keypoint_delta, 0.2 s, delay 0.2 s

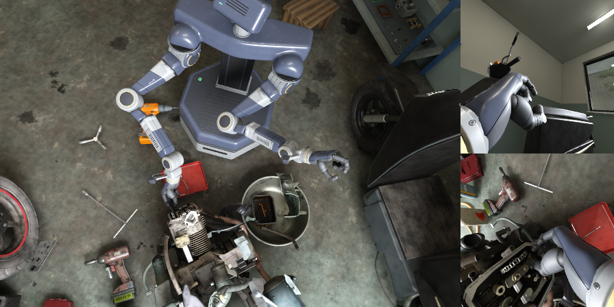R -96 1351 268, 39 43 -81, -55 82 16, 13, tips 13 32 124, 23 61 125, 5 59 124, -10 43 56, -22 42 51. L 511 964 315, 57 -4 -82, -40 86 -32, 12, tips 18 -28 106, 17 -66 108, 6 -43 74, -10 -40 66, -22 -39 60. Base. Camera 1641, 10 92 37, 99 -11 0

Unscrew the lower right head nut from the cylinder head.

R499500502495493494504506505t501500501i501501500m501503501r500497509l501496506 L500500500498504498502497501t500500500i500500500m500499499r500500500l500500500 B500500500
